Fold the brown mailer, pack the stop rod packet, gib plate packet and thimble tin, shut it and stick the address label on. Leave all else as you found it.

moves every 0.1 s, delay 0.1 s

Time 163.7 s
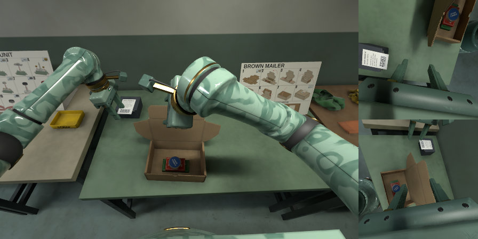C550 R494579327464578552505447584056e575574303 L443610353521598500498501400050e404571288

B490521469
B493513480
hold
hold
hold
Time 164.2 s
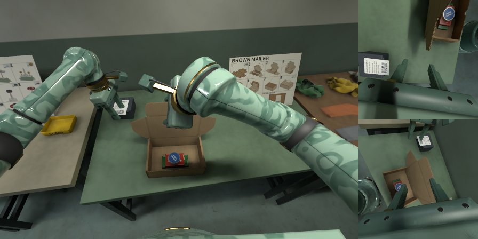C550 R494579327464578552505447584056e575574303 L443610352521598500498501400050e404571288

hold
hold
hold
hold
R502500501 L500497498500500499500
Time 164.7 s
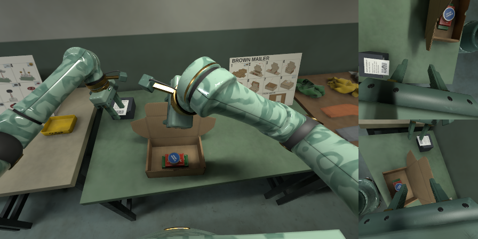C550 R494579327464578552505447584056e575574303 L443610352521598500498501400050e404571288

R509500507502497500500 L494486490500499491500
R518501515503494499500 L491478482500498483500
R527504522503494499500 L497493477500497477500
R532509527503495499500 L507515477500497474500
R530516531503496500500 L519528489500496473500
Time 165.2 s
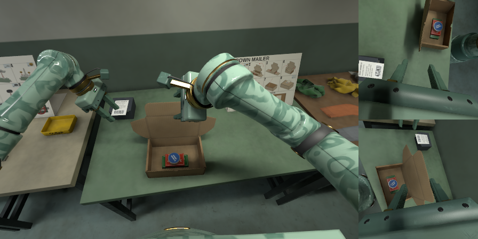C550 R505581336461576552498443582056e587577298 L443608344549587502502501400050e394576276

R524520531502497500500 L525529501500496475500
R513514519 L518519504499498485500
R504505506501499500500 L507507502
L501500500500500499500
R500499499
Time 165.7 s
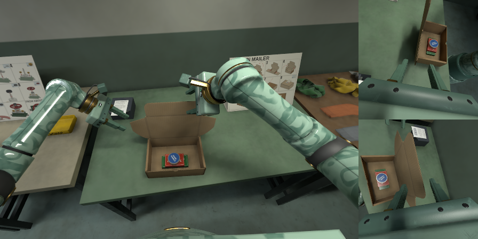C550 R511587345459575552495442581056e592581293 L449616344568573504505500400050e399585273

hold
R500501501 L502501500
R496508507499500500500 L511511501499500500500
R491515513498500500500 L520522503498499500500
R490519517498500499500 L525527505497499500500
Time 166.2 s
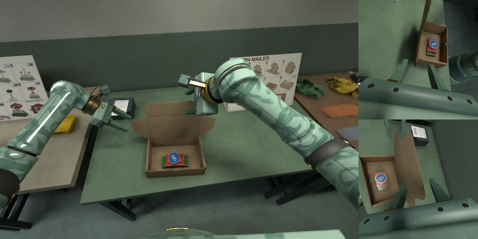C550 R509590348460576551495443582056e590582293 L454621345568573503506498400050e402587274

R490519517498499499500e485508500 L524525505497499500460
R490519517498499500500 L515515502498500500460
R491518514499500500474 L505505500500500500467
R495514503504500501500
R499510491510500501479
